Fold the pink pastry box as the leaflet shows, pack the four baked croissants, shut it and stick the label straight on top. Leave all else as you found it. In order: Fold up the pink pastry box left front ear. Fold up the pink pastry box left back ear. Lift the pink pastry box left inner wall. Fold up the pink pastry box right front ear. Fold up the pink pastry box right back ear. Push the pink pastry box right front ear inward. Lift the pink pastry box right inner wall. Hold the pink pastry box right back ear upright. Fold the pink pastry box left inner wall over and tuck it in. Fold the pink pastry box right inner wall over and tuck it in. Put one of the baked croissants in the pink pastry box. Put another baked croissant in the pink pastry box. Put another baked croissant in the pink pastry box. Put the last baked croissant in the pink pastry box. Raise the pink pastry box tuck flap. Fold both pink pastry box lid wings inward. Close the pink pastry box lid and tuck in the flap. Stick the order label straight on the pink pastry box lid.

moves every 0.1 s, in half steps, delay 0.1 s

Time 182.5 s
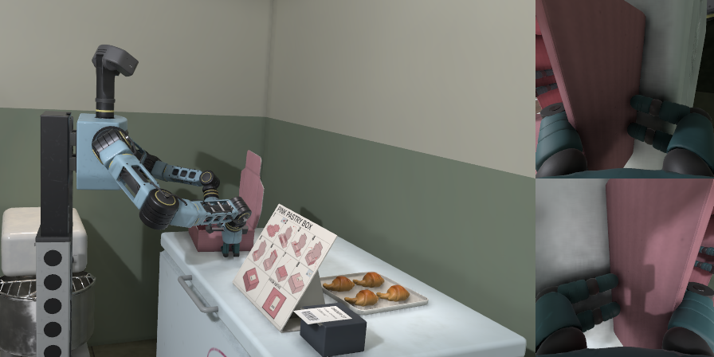C509 R471640744483578560479438575011t519487606i519514608m481514607r481488603e426587659 L455639799517579441479561576008t519512607i519487610m481486611r481509603e376590860

R499526496469500491500i500488488m500490490 L498530504526498509500
R499526496467498492500 L500530503530500511500t500492494r500490495
R499518496463498490500 L498520504535500512500
R501508494463498490500i500489490m500491492 L498512504538500512500
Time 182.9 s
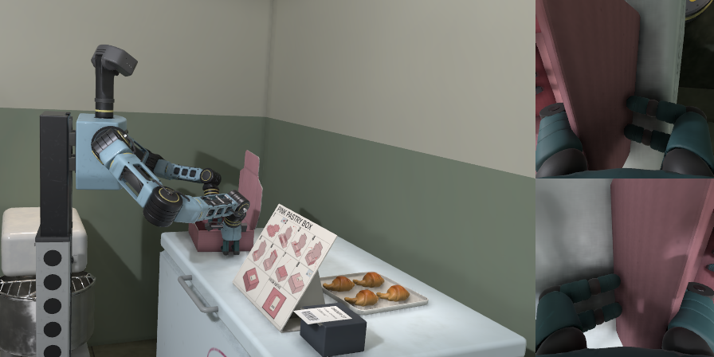C509 R471640744487587547476452584009t519488606i519513606m481513605r481489602e429586661 L455640800514587453477549584005t519509605i519487610m481486610r481507602e380589859

R501506494471498491500i500490492 L498508504530498511500
R501504494485498496500m500493495
Ri500491494 Li500516485m500516485r500491496
hold
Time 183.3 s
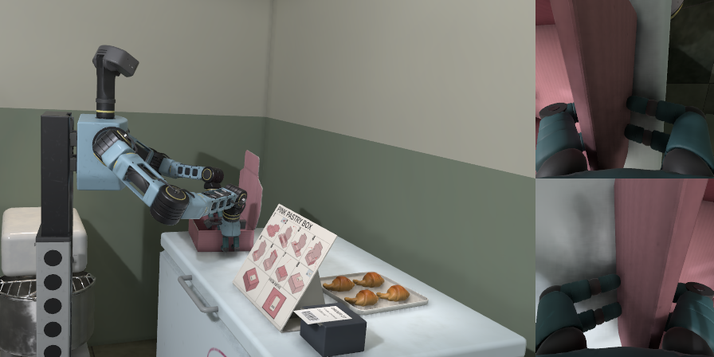C509 R471641743492595530474469592007t519488606i519512604m481511603r481489602e432585664 L455641800509595470474532591004t519509605i519488608m481487608r481507602e385587857

Ri500492495
Rm500494496
R504504495501494502500 L494506499498496501500
R511502495501486502500 L487504492498488501500
R518500494503480500500 L480502485498482501500
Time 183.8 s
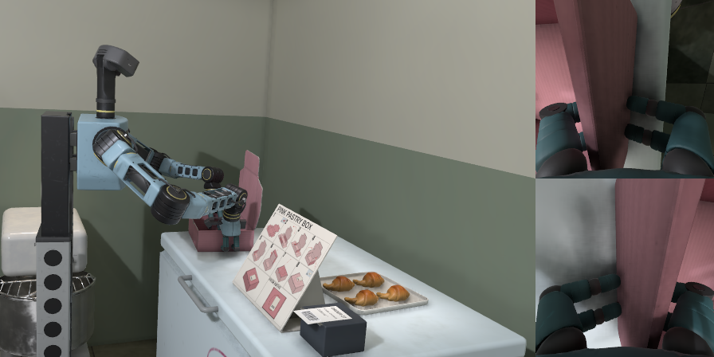C509 R471641743491595529472469591007t519488606i519512604m481511603r481489602e432585665 L454640800510595470472531591004t519509605i519488608m481487608r481507602e385588857

R522500496502476499500 L474500481498478501500
R522500496502474499500r500507495 L473500480497476500500
R522500496502474499500 L475500479497474500500
R523500498503472500500 L474500477497474500500i500516486m500515486r500490494
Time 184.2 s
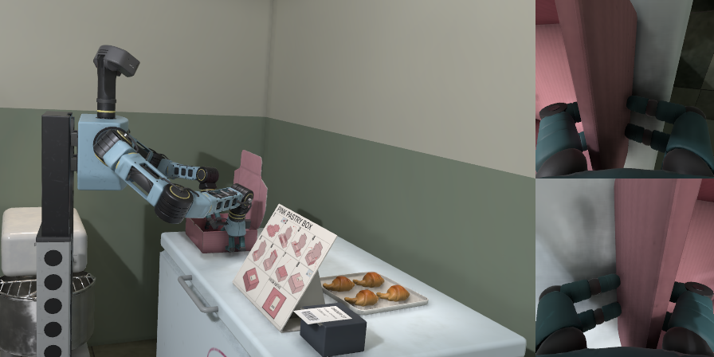C509 R475641743488595528462469587007t519488606i519511604m481511603r481489603e434585667 L451640797513595472463531587004t519509605i519488608m481487608r481507602e383588858

R523500498503472500500t500503495m500495497 L475500476498476501500
R523500498502474499500 L477500475497476502500
R523500498500474500500 L477500475497476502500i500516487e494506499
R522500499500474500500r500508494 L477500475497474500500e496506498
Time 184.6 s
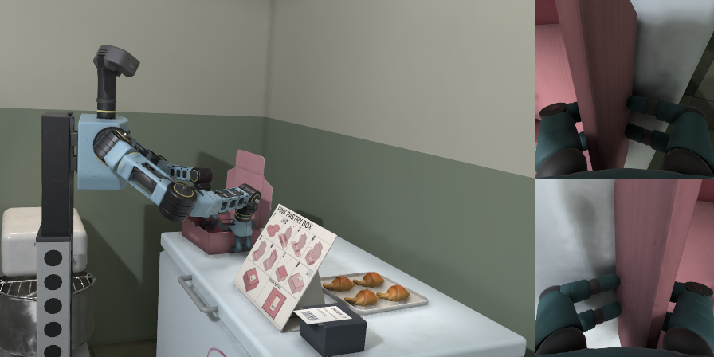C509 R479641743483595526449469580007t519488606i519511604m481511603r481489603e437584672 L448640793517595474449531580004t519509605i519488608m481487608r481507602e381590858

R521500502502474499500 L479502474497474500500
R521502502502474499500 L479502474497476500500r500490493
R521502502502474499500 L477502472498476501500
R517502500500478500500 L483502476498480501500m500515487
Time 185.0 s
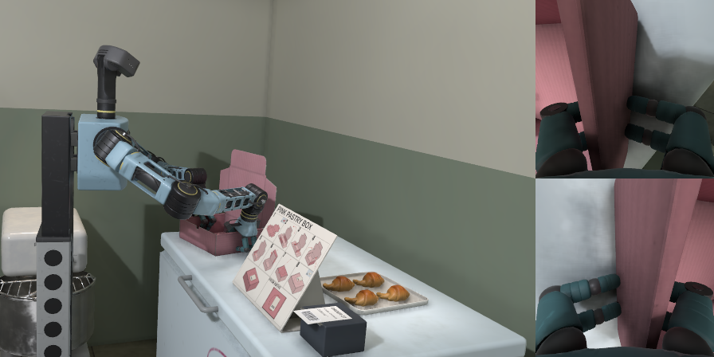C509 R482641743481595524440469574007t519488606i519511604m481511603r481489602e438583675 L445640789520595476440531573004t519509605i519489608m481487608r481507602e381591857

R510500500500484500500 L486502483
L493502493499494498500
R502500499
R500500497503498500500
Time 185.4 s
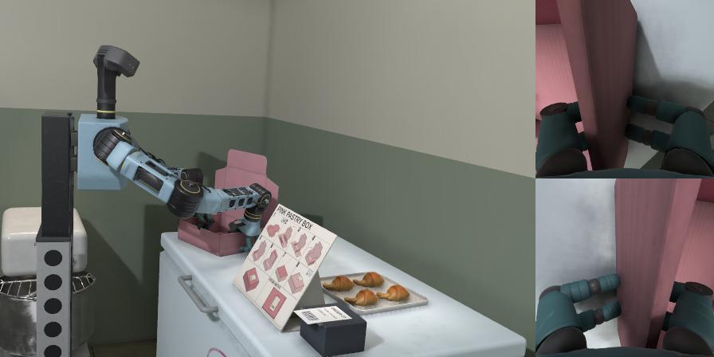C509 R484641744479595522434470569007t519488606i519511604m481511603r481489602e440583679 L443640786522595478434531569004t519509605i519489608m481487608r481507602e381593856

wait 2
Rt500502496i500494496m500496497r500506495 Lt500495496i500512490m500512490r500492494
Rt500501499i500498499m500499500r500502499 Lt500498499i500504497m500504497r500497498
Rt500499500i500501500m500501500r500499500 Lt500501500i500499500m500499500r500501500
Rt500497500i500503500m500503500r500497500 Lt500503500i500497500m500497500r500503500
Rt500495500i500505500m500505500r500495500 Lt500505500i500495500m500495500r500505501
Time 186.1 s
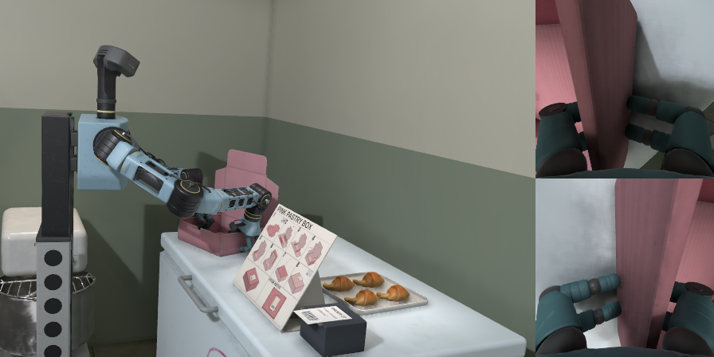C509 R484641744479595522434469568009t519488606i519513605m481512604r481488603e440583679 L443640786522595478435531569006t519509605i519487609m481486609r481508602e381593856

R499502498t500490502i500510503m500511503r500489505 Lt500514502i500487500m500488500r500515505
Rt500491502i500512504m500513505 Lt500512503i500486500m500487501r500514506
Rt500493502i500510504m500510505r500492505 Li500491500m500492500
Ri500505502m500505503 Lt500504502i500497501m500498501r500506504
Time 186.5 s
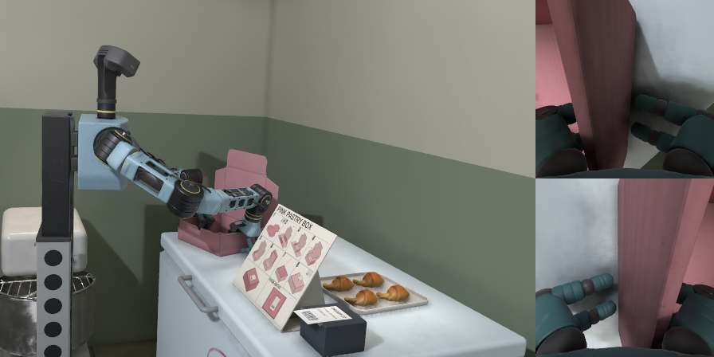C509 R484641743478595523434469568026t519479608i519521607m481521606r481480606e440583679 L443641786522595477435532569027t519521607i519477609m481477609r481518606e380593856

Rt500498501i500501501m500501501r500497502 Lr500503502
Rm500500501 Li500500501
Lr500502501
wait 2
R497496500499500498500 L497496500501500502500
R494486495494502495500 L496484498505502507500
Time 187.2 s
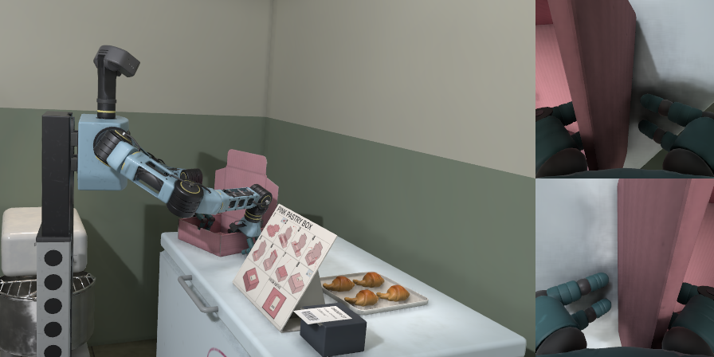C509 R484641743478595523434469568033t519475609i519525609m481525610r481475609e440583679 L443641786522595477435532569033t519525609i519475610m481475610r481525610e380593856

R489470488490504490500 L493466497510504510500
R489436488491504491500 L495438496
R491404491494502495500 L495414496506502505500
R492378496 L494396499
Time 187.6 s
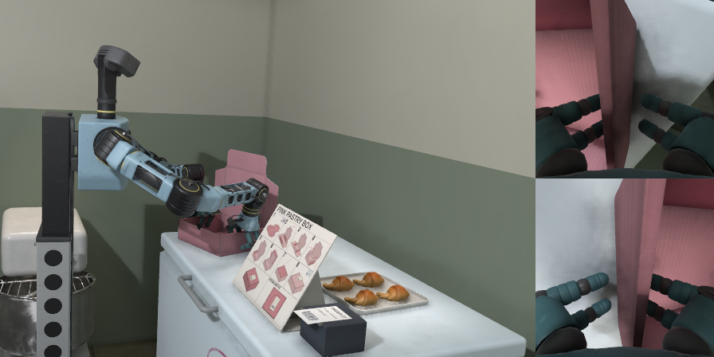C509 R483635742483597519434474571033t519475609i519525609m481525610r481475609e440581676 L443635786518596481434526571033t519525609i519475610m481475610r481525610e383592855

R487372492500504500500e513454481 L493390505501502502500
R464384477504512502500 L483394517497510500500
R438402458505522504500 L471402531496518498500
R416418442506528505500 L454414545495526496500
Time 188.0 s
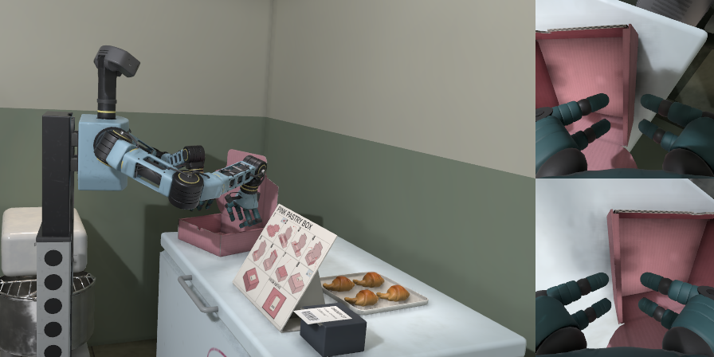C509 R479614739485597521438474574033t519475609i519525609m481525610r481475609e440574668 L441615788517596480437527573033t519525609i519475610m481475610r481525610e387585857

R403428434507532507500 L443424558492532496500
R399434432507534507500 L436432565492536496500
R398436433509534509500 L436434568490538497500
R399436432509534509500 L436434568492538496500
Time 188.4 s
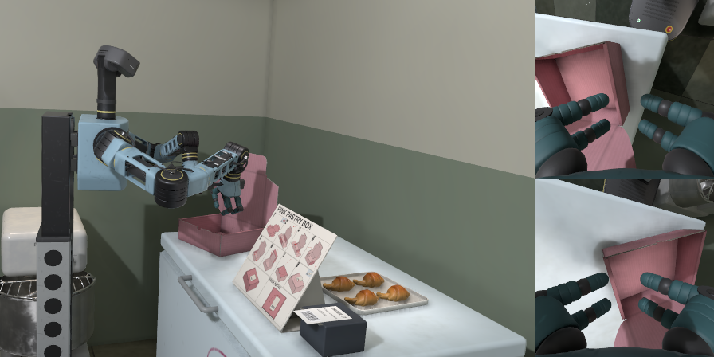C509 R466604730487595527451470582033t519475609i519525609m481525610r481475609e433571655 L433604796516595473450531581033t519525609i519475610m481475610r481525610e380581865

R398436430509534509500 L436434568490538497500
R398438430509534509500 L436436568492536496500
R402440435507532507500 L438438564490536497500
R430456454506522505500 L454454545493526497500
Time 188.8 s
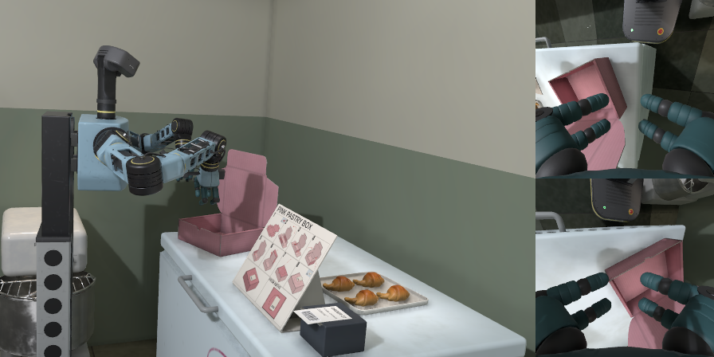C509 R450593719490594534469465588033t519475609i519525609m481525610r481475609e417560639 L422594807512593466469536588033t519525609i519475610m481475610r481525610e366573874

R460476475503512505500
L493492510
hold
hold
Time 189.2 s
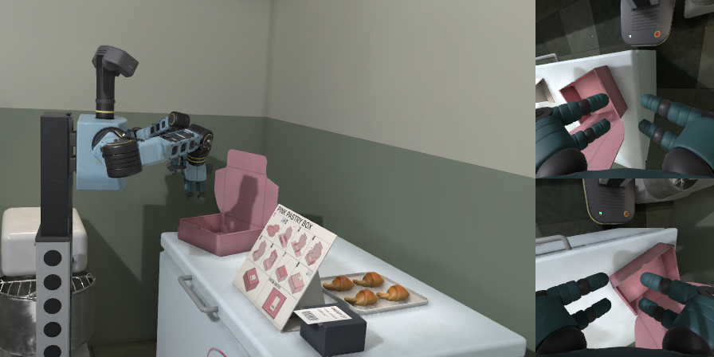C509 R443589714491593537477462590033t519475609i519525609m481525610r481475609e405549632 L418589812510592463477539589033t519525609i519475610m481475610r481525610e358568877

hold
hold
hold
R494496499 L494500502
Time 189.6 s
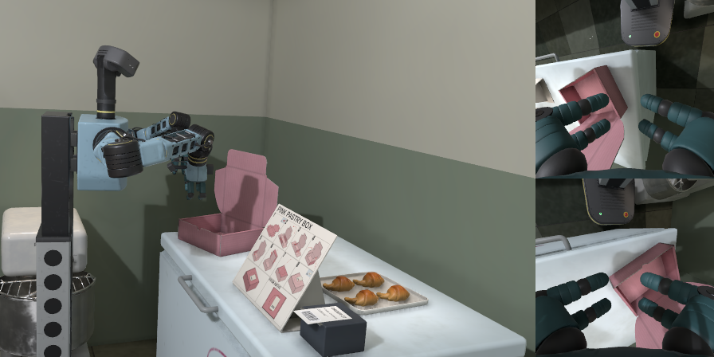C509 R443589714491593537477462590033t519475609i519525609m481525610r481475609e404549632 L418589812509592463477539589033t519525609i519475610m481475610r481525610e358568877

L494500502
hold
R494498499
hold
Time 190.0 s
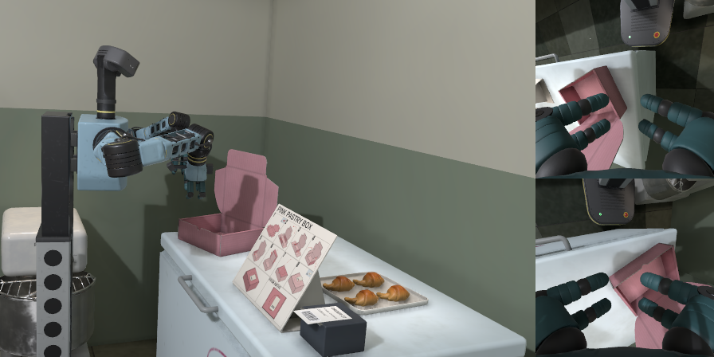C509 R443589714491593537477462590033t519475609i519525609m481525610r481475609e404548632 L418589812509592463477538589033t519525609i519475610m481475610r481525610e357567877

L497498500
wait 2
Lt500505507i500495506m500495506r500505507
Lt500517517i500482517m500483517r500518517
Lt500531521i500468521m500468521r500532521
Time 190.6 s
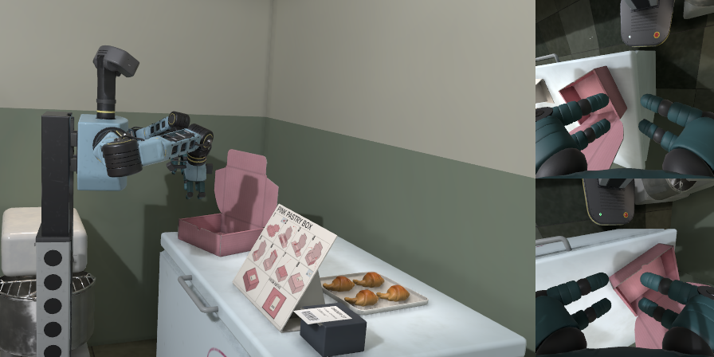C509 R442589714491593537477462590033t519475609i519525609m481525610r481475609e404548632 L417589812509592463477539589035t519526611i519474611m481474611r481526611e357567877

Lt500534515i500468516m500468516r500532516
Lt500523506i500474506m500474506r500526506
Lt500511501r500514501
Lt500504500m500493500
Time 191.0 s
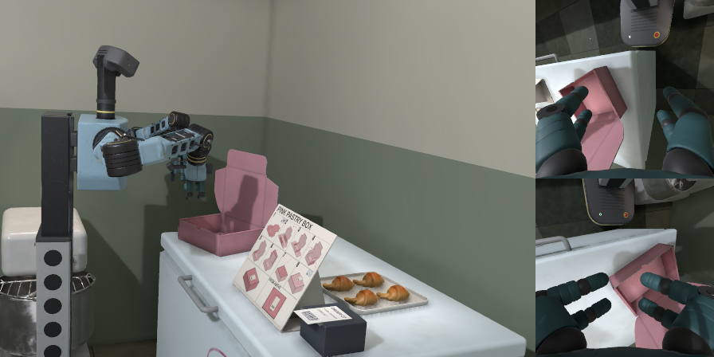C509 R442589714491593537477462590033t519475609i519525609m481525610r481475609e404548632 L417589812509592463477539589104t519562632i519441632m481441631r481559632e357567877

Lt500502499i500497500m500497500
Rt500500501i500501501m500501500r500499501 Lr500501500
Rt500495507i500505507m500505507r500495507
Rt500483517i500518518m500518517r500482518
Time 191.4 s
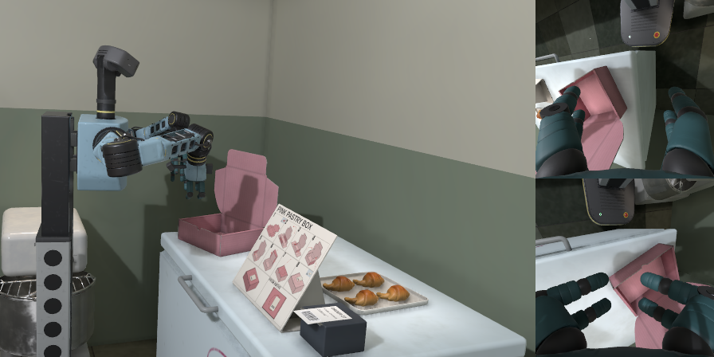C509 R442589714491593537477462590034t519475610i519525609m481525610r481475609e404548632 L417589812509592463477539589111t519565631i519434631m481434631r481566631e357567877

Rt500470520i500532521m500532521r500468521
Rt500466514i500532516m500532516r500468516
Rt500478507i500526507m500527507r500474507
Rt500490501
